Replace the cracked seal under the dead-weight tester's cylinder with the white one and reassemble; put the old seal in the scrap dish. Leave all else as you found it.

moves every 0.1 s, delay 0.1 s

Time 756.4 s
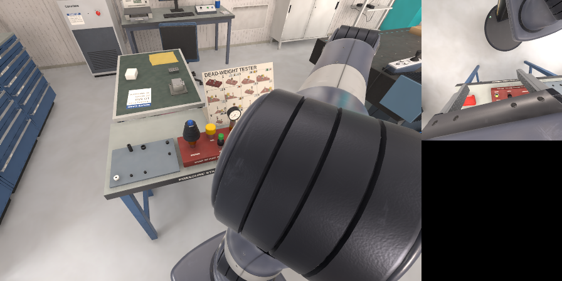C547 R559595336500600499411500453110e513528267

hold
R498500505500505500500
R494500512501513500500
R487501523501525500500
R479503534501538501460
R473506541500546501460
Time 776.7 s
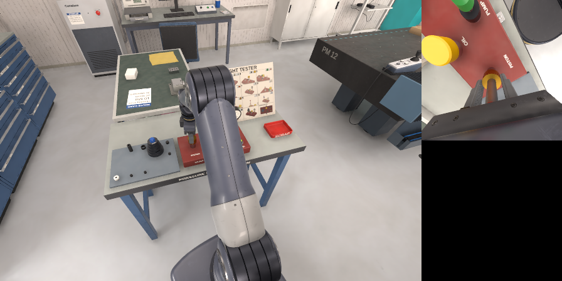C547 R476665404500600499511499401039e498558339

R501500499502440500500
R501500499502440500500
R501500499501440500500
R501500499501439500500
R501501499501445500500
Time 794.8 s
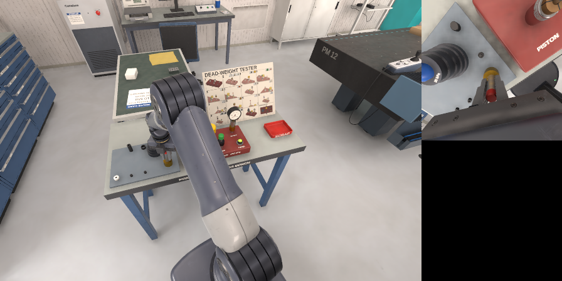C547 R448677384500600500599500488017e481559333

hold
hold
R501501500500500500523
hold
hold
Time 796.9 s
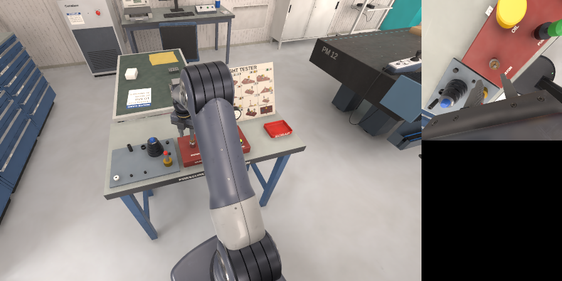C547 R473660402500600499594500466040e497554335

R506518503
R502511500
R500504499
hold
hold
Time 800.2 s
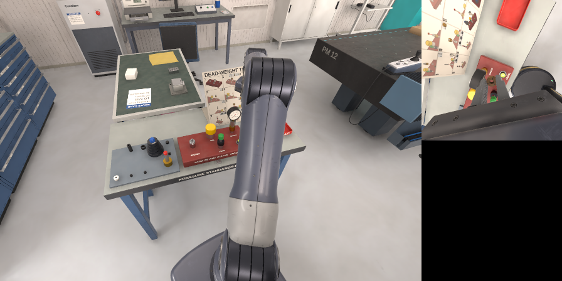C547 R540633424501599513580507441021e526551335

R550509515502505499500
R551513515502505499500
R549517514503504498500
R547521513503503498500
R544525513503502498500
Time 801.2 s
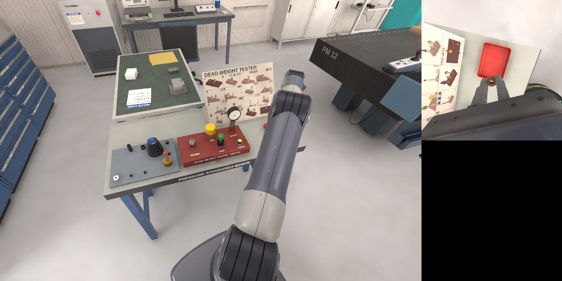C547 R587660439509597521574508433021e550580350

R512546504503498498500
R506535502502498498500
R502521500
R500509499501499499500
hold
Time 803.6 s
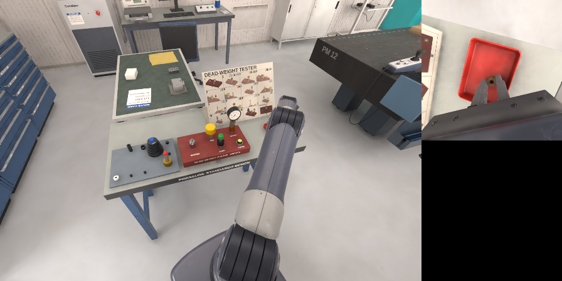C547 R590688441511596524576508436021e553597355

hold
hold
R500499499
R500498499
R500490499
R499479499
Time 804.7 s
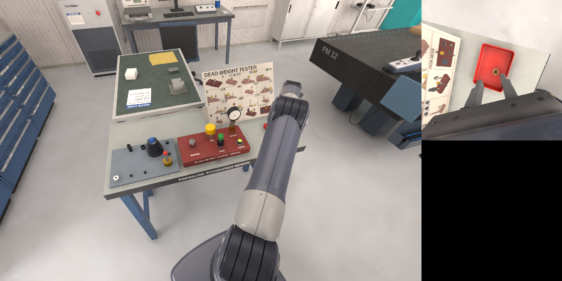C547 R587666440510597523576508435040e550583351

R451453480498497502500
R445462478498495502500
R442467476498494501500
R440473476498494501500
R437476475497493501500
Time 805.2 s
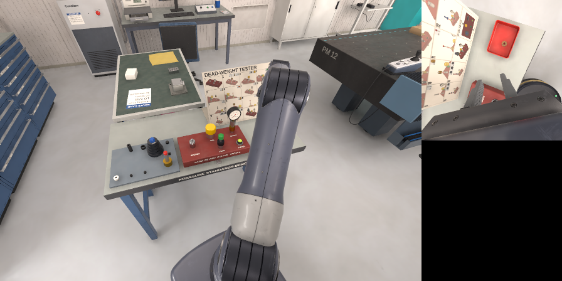C547 R561642429506598521580508440040e536557339

R436481474497492502500
R437485475498491502500
R436487474498490501500
R435489474497490501500
R434492474497490501500
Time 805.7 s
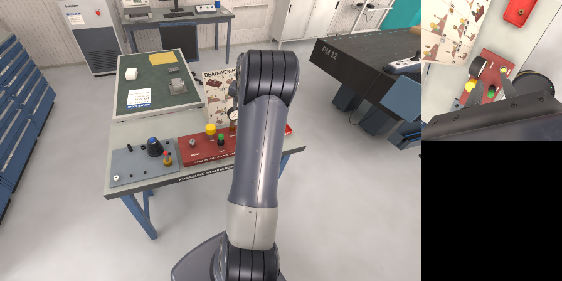C547 R527632416502598518588507453040e521544326

R434495474497489501500
R435497474498488501500
R435499473498488501500
R435501473497488500500
R434502474497488500500
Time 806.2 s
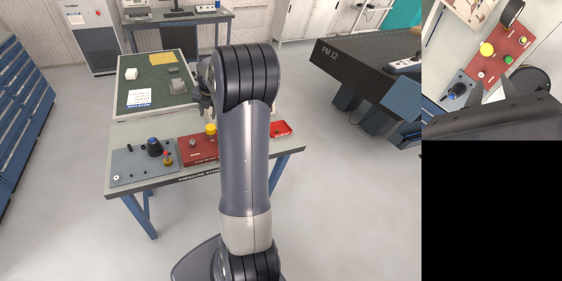C547 R492630402498599514596506472040e509539317

R435505474497487500500
R436508474498487501500
R436510474498488500500
R437511474498488500500
R438514474498488500500
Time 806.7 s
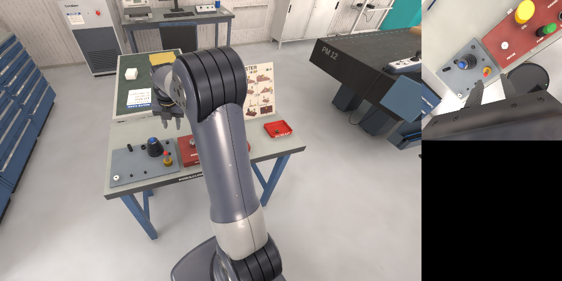C547 R456633388496600509600504494040e496540315

R438517474498489500500
R439521475498490500500
R441524476498490499500
R444528477498491499500
R445534477498492499500
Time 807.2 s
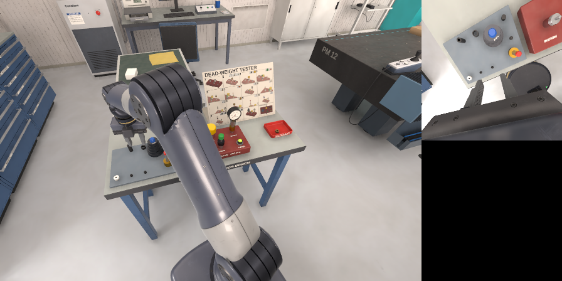C547 R423643374497600504599502515040e478548317

R450540479498493500500
R456546482499495500500
R467551487499497499500
R478551491
R489541495499500500500
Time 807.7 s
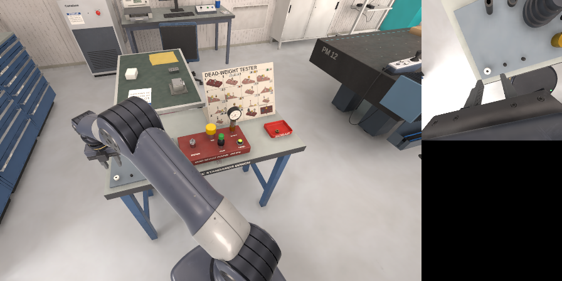C547 R398666364500600501597500526040e458567319

R497525498
R501511499
hold
hold
hold
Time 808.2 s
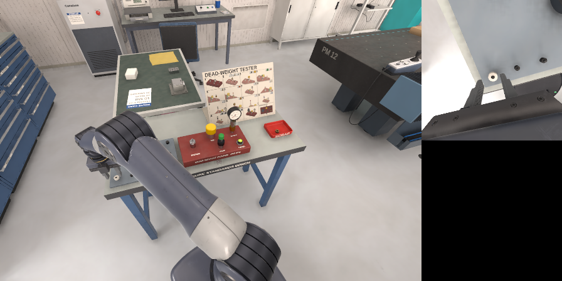C547 R394679362500600500597500526040e453575321

hold
hold
R503499501
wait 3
R502505500
R503510500
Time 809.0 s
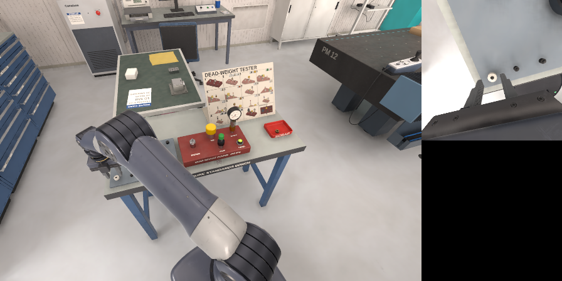C547 R395679363500600500597500526040e453575321

R503511499
R502508499
hold
R501500500
R501499500500500500460
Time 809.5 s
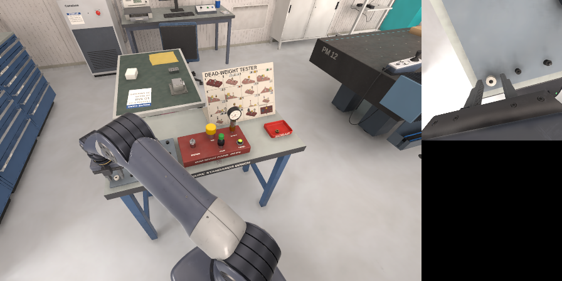C547 R395684363500600500597500526040e452577322

hold
hold
hold
hold
hold
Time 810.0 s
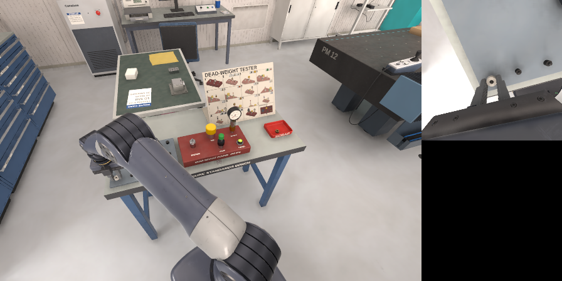C547 R395684363500600500597500526021e452578322

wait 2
R501491500
R502483500
R508475503500501500500
R517471507500503500500
R530470515500506500500
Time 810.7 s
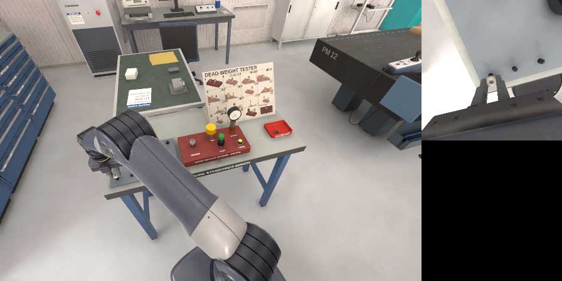C547 R396678363500600500597500525021e454574322

R542473520500508500500
R548478524500510500500
R550482524500511500500
R551485525500511499500
R551487525500511499500
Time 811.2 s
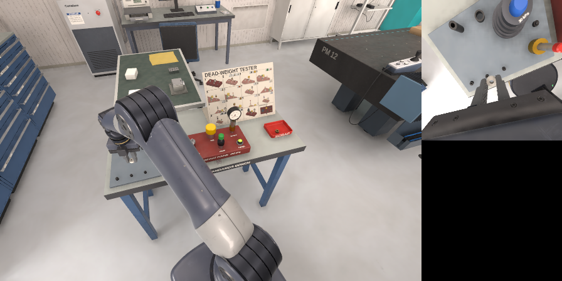C547 R417665374500600500600500510021e468560324

R551490525500511500500
R551492525500511500500
R552493526500512500500
R552494525500512499500
R552496525501512499500
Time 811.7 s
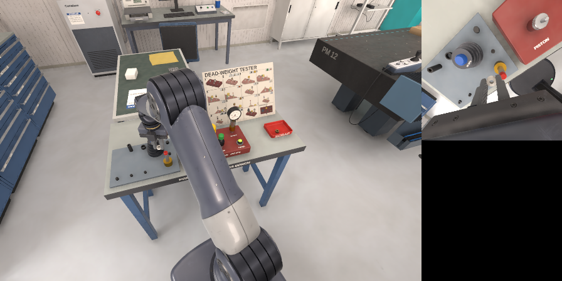C547 R445660388500600499599500488021e483554329

R552498525501512500500
R550502524500512500500
R547505523500511500500
R535509517500508499500
R520509510500505499500
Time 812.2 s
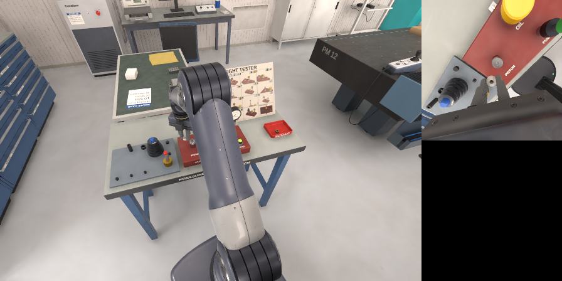C547 R471661401500600500594500467021e496555336

R508506503
R503502500
hold
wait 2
R500499499
R499500499
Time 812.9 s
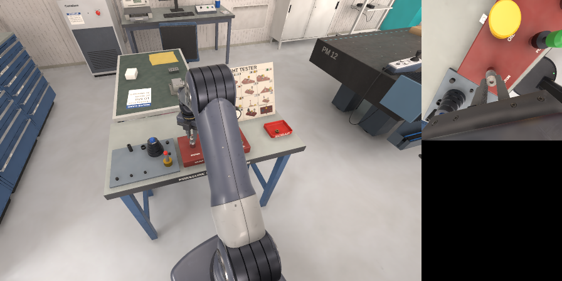C547 R477663404501600500593499463021e498557338

hold
R500499499
hold
hold
R501502499
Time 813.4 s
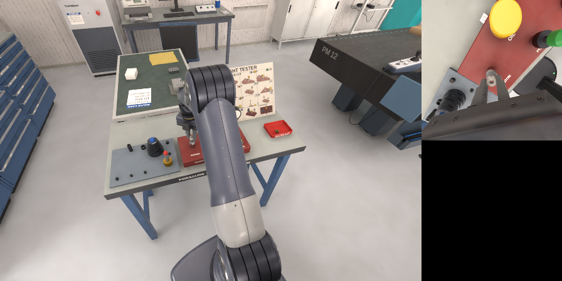C547 R476664404501600500593499463021e498557338

R501505499
R500507499
R500506499501500501500
R501505499
hold
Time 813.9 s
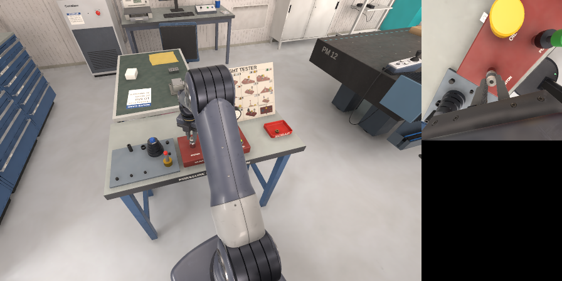C547 R476666404500600501593501463021e497557339

hold
hold
R501507498
R501510498
R501512498
R501512498
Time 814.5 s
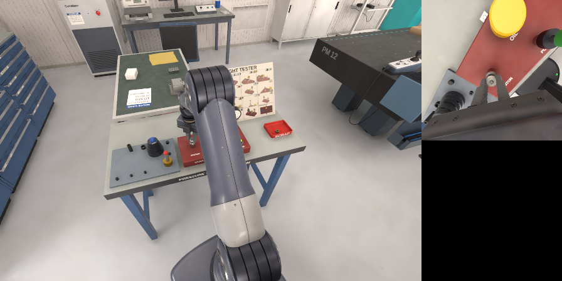C547 R476667404499600501593501463021e497558339

R501509498
R501507498
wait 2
R501503498
R501499498
R501498498
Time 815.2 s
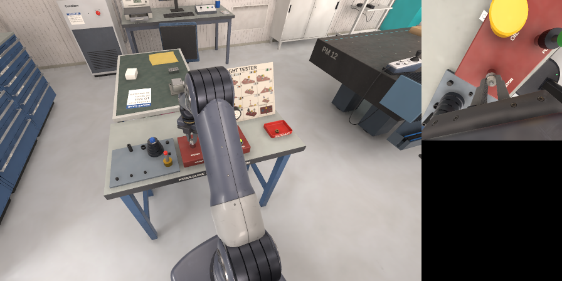C547 R476668404500600501593501463021e497558340

hold
hold
R501498498499500500513
hold
hold
hold
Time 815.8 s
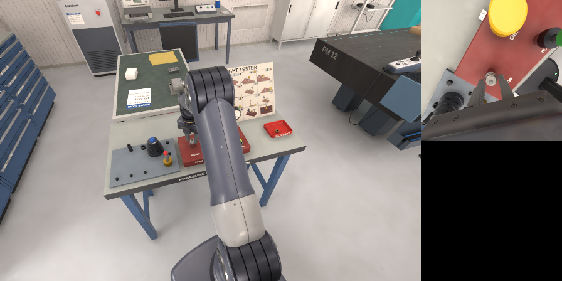C547 R476668404500600500593500463034e497558340

R500495500
R500486500
R495480496501499500506
R487480489500496500500
R475485480500493500500
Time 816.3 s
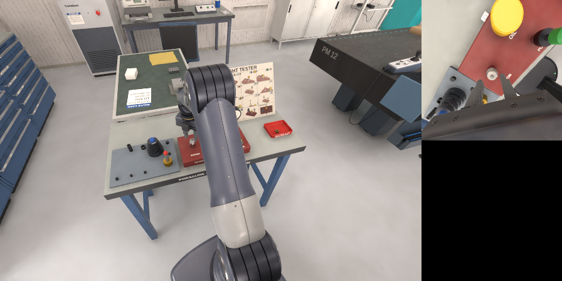C547 R475662403500600500593500464040e497556337

R462493472500490500500
R456501467500489500500
R455506467500488500500
R463507472500490500500
R475506480500493500500
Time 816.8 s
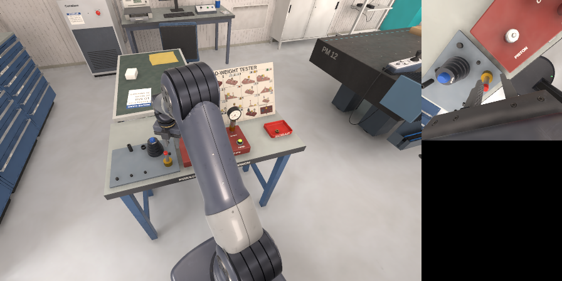C547 R454661388500600500598500483040e489552329

R486504489500496501500
R495502495
hold
hold
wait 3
R501499500
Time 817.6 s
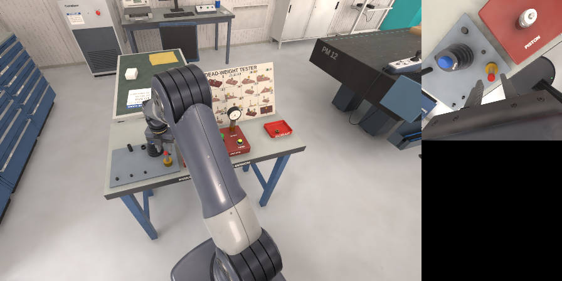C547 R448663384500600500599500487040e485552327

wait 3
R501508500
R501518500
R500528499
R500533499
R501527499
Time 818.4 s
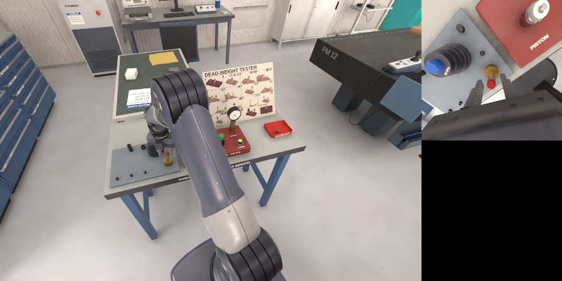C547 R448672384500600500599500487040e483556330

R501515500500500500500
R501505500
hold
R501499499500500500460
hold
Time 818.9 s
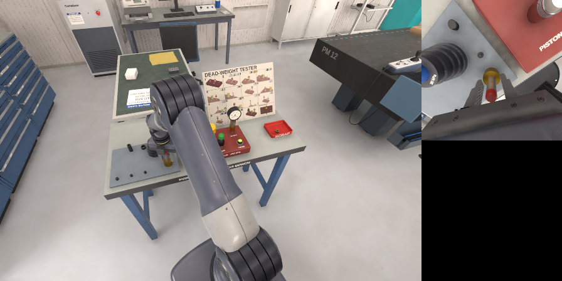C547 R448678384500600500599500487040e481560334

hold
hold
hold
hold
hold
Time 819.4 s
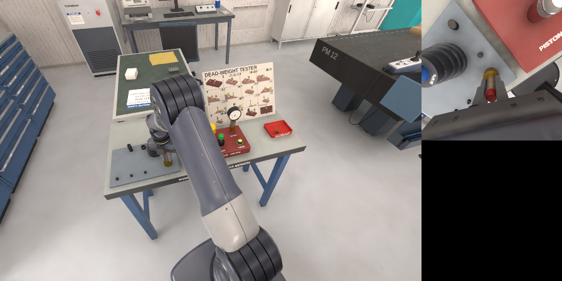C547 R448678384500600500599500487017e481560334

hold
R501491499
R501483499
R501479500
R501480500
R500487500
hold
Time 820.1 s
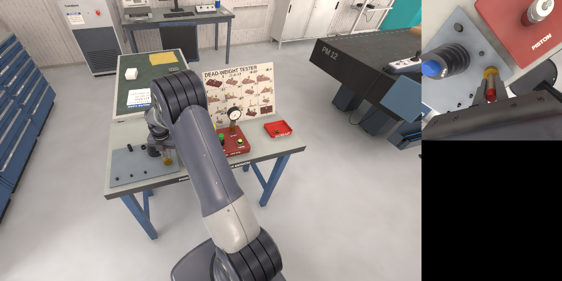C547 R448671384500600500599500487017e483556331

R501498499
hold
R502497500
R505491502500501500500
R510483506500502500500
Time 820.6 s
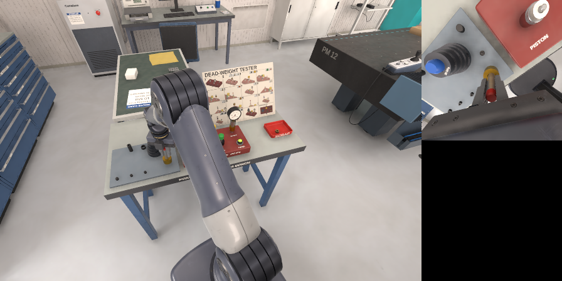C547 R448670384500600500599500487017e483556330

R521474514501505500500
R531468521500508500500
R538467526500510500500
R540469528500510500500
R540475527500510500500
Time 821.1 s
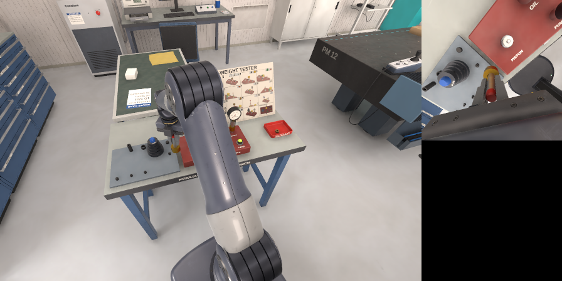C547 R461657393500600500597500476017e492551330

R536483525500509500500
R526495517501507500500
R515504509
R505505503500501500500
hold
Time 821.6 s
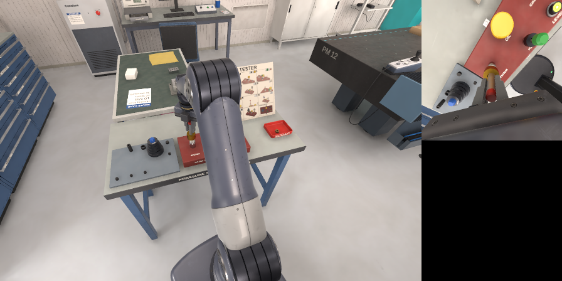C547 R476651404500600500593500463017e499552333

hold
hold
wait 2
R500498498
hold
hold
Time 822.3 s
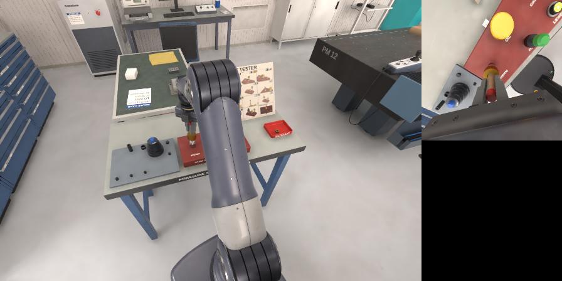C547 R476652404500600500593500463017e499552334

R501499499
hold
R501499499
R501504499
R501510499
R501512500
R500510500
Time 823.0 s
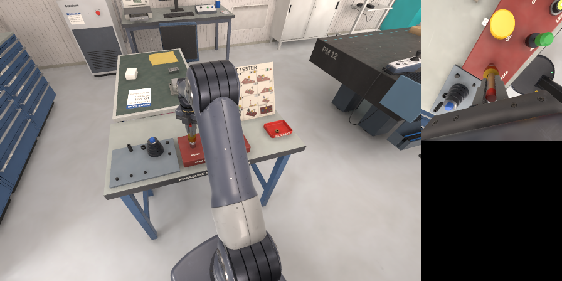C547 R476655404500600500593500463017e499553335

R500508499
R501506499
R501503499
hold
hold
R501501499500500500530
